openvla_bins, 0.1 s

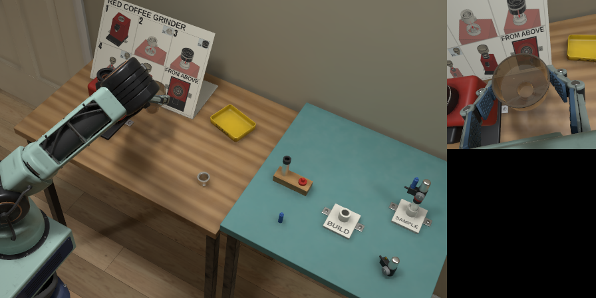R -225 -169 1751, 26 -9 96, 92 32 -22, 90. Base. Camera 2177, 4 -65 -76

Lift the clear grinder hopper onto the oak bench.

133 140 139 128 130 131 150 128 128 128
